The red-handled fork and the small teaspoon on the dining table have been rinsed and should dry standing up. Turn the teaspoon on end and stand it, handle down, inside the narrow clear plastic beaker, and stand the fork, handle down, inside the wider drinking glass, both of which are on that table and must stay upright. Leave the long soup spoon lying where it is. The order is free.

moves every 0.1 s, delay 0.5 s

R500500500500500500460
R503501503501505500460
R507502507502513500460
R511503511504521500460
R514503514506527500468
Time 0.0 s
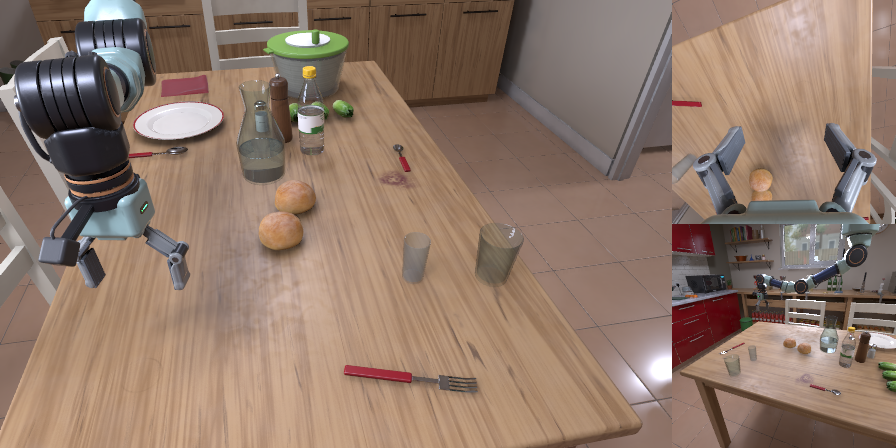C537 R442599356504600496400504507096e421555432

R517503516506531500500
R518504517506533501500
R519504519507534501500
R519503518507534501500
R520504518507533501500
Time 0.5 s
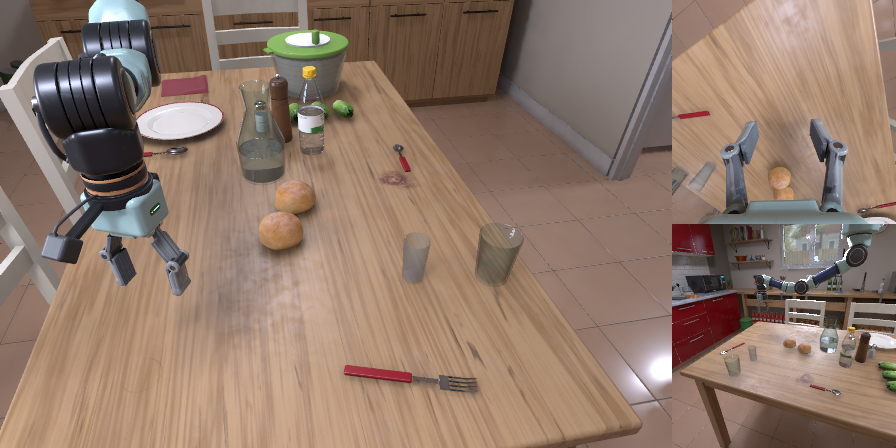C537 R447601361503600500407503536051e423555433

R520504518507533501500
R520504518507534501500
R520504518506533501500
R521503518507533501500
R521503517507533501500
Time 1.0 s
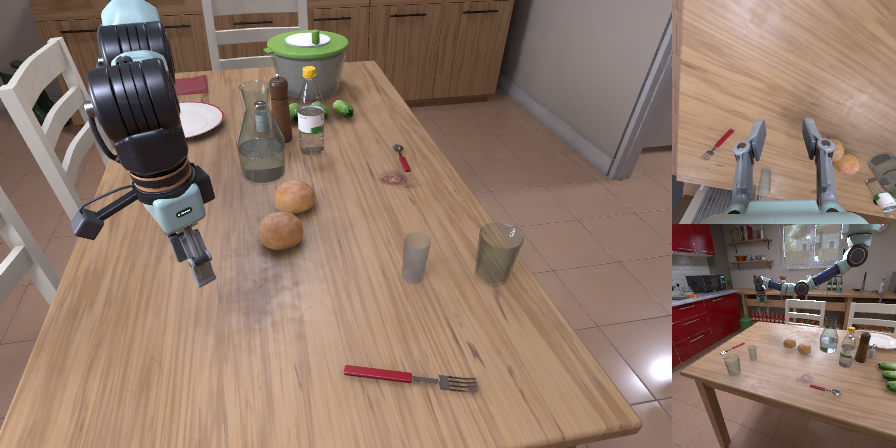C537 R457603371505599510447494585047e428557435

R520503516507533501500
R521504517508533501500
R520503516508532502500
R520503516508533502500
R521502517507533501500
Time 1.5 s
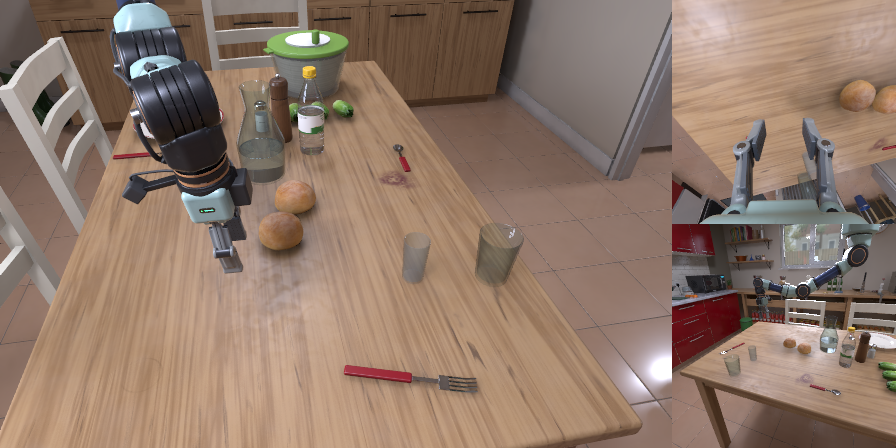C537 R469604380511598517508482598047e431560439

R520502516507532501500
R520503516508533502500
R520502514508532502500
R520502515508532501500
R521502516508533501500
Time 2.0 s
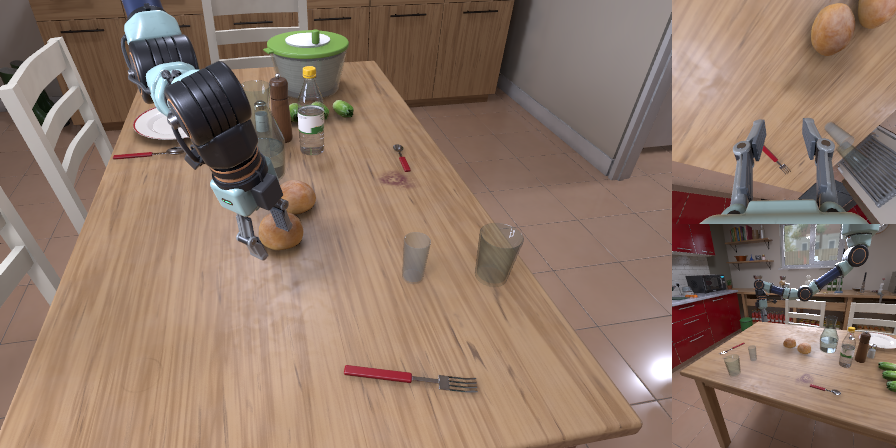C537 R480606389520596520564471572047e434565444

R520502515508532501500
R520501515509532501500
R519501515509532501500
R519502515508532501500
R519502515508532501500
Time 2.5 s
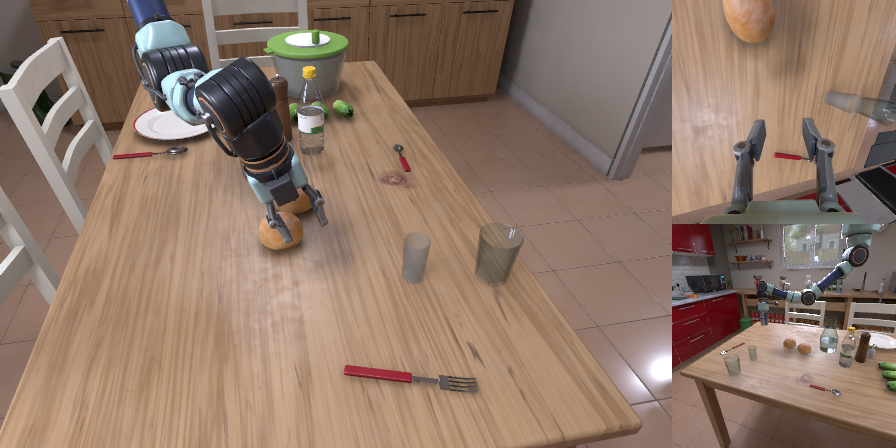C537 R493607399531593518594467510047e435571450

R519501516509532501500
R519501515509533501500
R518501515509532500500
R518501515509532500500
R517502516509532501500
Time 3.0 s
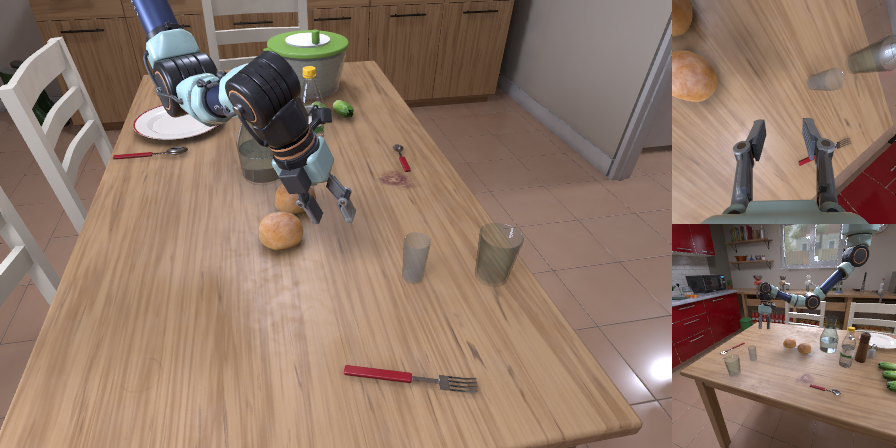C537 R504608407538592512581473448047e437577458

R516501515508532500500
R515501514508531500500
R513501513508528500500
R511500510506524500500
R508501508505519500500
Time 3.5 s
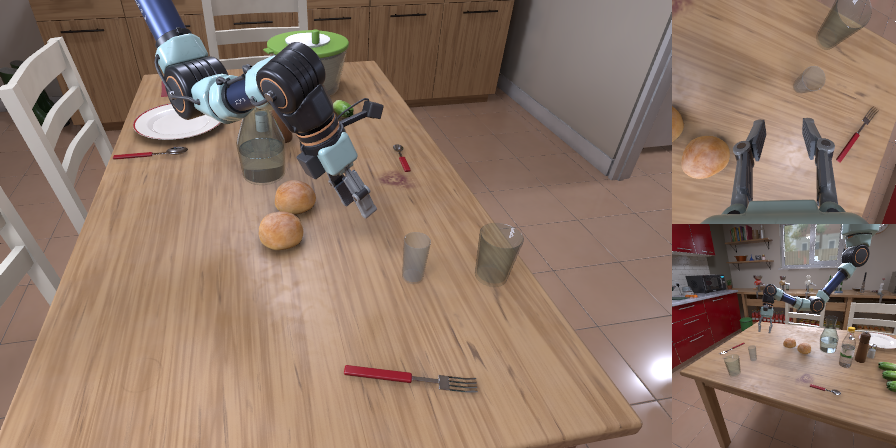C537 R513609415541591504541485410047e440580466

R506501506504513499500
R503500504502508500500
R501500502
R501500501500501500500
R500500500
